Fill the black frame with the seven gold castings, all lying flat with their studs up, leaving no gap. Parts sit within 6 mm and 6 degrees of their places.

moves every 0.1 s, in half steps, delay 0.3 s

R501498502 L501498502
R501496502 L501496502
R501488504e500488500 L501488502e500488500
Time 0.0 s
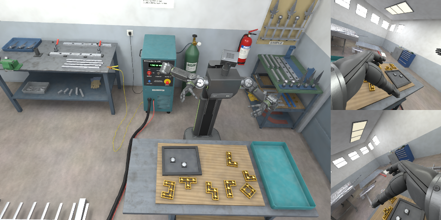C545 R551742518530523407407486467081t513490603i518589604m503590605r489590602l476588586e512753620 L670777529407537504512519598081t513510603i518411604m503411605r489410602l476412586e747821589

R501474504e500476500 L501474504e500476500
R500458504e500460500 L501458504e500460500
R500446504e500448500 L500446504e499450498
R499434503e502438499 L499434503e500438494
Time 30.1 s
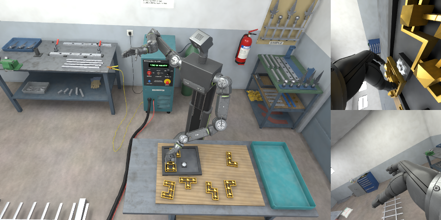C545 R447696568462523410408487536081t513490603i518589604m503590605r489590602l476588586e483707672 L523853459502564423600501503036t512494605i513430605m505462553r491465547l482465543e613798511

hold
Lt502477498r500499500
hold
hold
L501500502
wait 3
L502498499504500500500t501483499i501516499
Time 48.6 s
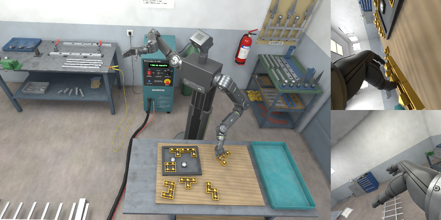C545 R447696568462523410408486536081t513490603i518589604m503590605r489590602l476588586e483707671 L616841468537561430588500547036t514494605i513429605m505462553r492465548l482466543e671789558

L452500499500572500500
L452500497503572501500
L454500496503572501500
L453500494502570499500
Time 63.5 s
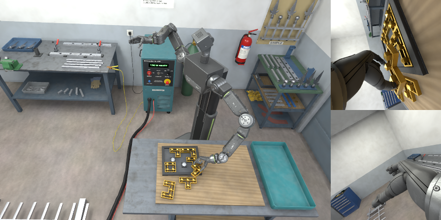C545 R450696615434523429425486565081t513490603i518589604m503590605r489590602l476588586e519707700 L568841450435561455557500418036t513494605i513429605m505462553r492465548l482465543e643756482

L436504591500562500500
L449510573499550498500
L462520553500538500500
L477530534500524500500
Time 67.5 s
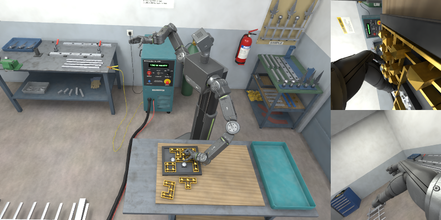C545 R450696615434523428425486565081t513490603i518589604m503590605r489590602l476588586e519707700 L550854475423564499502501400046t513501605i513421605m505463556r491465549l481466544e626775483

L503476501i500499500r500500502l501501502
L501464502
L501456497500496500500r500500502l500500501
L503452492500490500500l500500501
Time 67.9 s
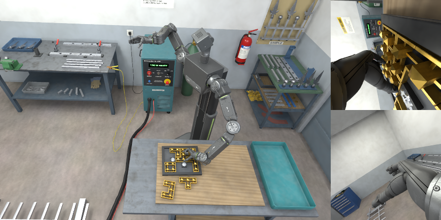C545 R450696615434523429425486565081t513490603i518589604m503590605r489590602l476588586e519707700 L550853475423564499502501400048t513502605i513420605m505464562r491465553l482468548e627773483

L506458481500480500500
L508468471500468500500r500501501
L510478460499456498500
L512486448501446497500
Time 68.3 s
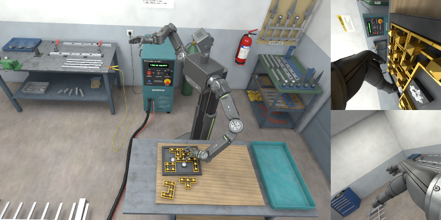C545 R450696615434523428425486565081t513490603i518589604m503590605r489590602l476588586e519707700 L550846474424564495507501400048t513502605i513419605m505464562r491466555l482468549e631768481

L513490439502438499500
L514494435500434500500
L514496435500432500500
L514498435499432498500
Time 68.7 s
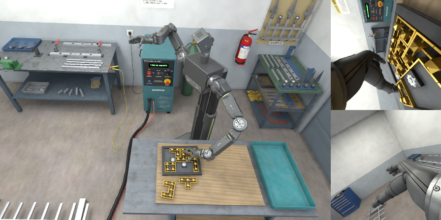C545 R450696615434523428425486565081t513490603i518589604m503590605r489590602l476588586e519707700 L552843463430565472539501408048t513502605i513419605m505464562r491466555l482468550e636763481

L514498435499432498500
L514500435499432498500
L511500434499432498500
L511500434501432497500
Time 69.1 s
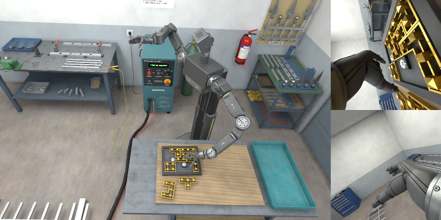C545 R450696615434523428425486565081t513490603i518589604m503590605r489590602l476588586e519707700 L554843453444566450567501426048t513502605i513419605m505464562r491466555l482468550e640762483

L511500432502432499500
L512500431500430500500
L511504434500434500500
L512506442500442500500
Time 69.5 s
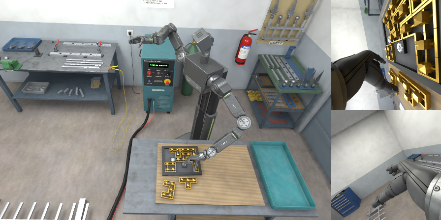C545 R450696615434523428425486565081t513490603i518589604m503590605r489590602l476588586e519707700 L556843441467567434590500456048t513502605i513419605m505464562r491466555l482468550e643767487

L510516453500454500500
L507528467500466500500
L503530480500478500500
L501520491
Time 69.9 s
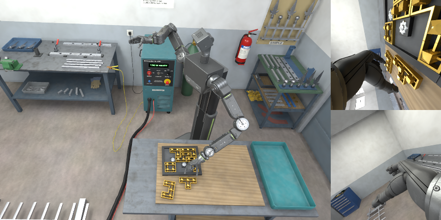C545 R450696615434523428425486565081t513490603i518589604m503590605r489590602l476588586e519707700 L559844431491568427599500488048t513502605i513419605m505464562r491466555l482468550e641777493

hold
hold
hold
L503514501
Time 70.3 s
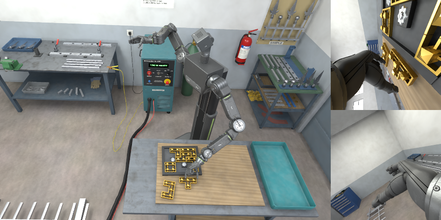C545 R450696615434524429425486565081t513490603i518589604m503590605r489590602l476588586e519707700 L559848428498568427600500498048t513502605i513419605m505464562r491466555l482468550e638783496

L500526500t500498500i500503500
L501536502t500497501i500504501l500499500
L501534502t500490501i500510501m500500498r500499498l500499499
L501524502t500497500i500504500m500500501r501500500l500500501
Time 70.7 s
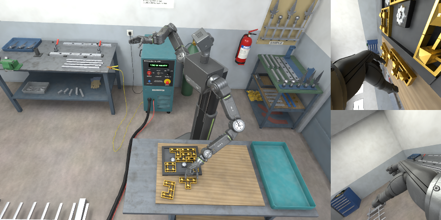C545 R450696615434523428425486565081t513490603i518589604m503590605r489590602l476588586e519707700 L559851428498568426600500498046t513501605i513421605m505464562r491466555l482468550e637784496

L501516502t500500499m500500501r500500501
L503508501t500504499i500497499
Lt500492500i500509500m500500499r500500499l501500499
Lt501481499i501519499m500500497r500500497l501500498
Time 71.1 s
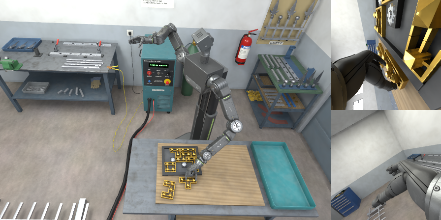C545 R450696615434523428425486565081t513490603i518589604m503590605r489590602l476588586e519707700 L559855428498568426600500498040t513497605i513426606m505464562r492466555l482468550e635787498

Lt500498500i500499500m500499500r501500500l501500500
Lt500496500i500505500m500500501r500500501
Lt501487500i501514499m500500499r500500499l500499499
L501496502497500499500t501478498i502524497m500500497l500500498
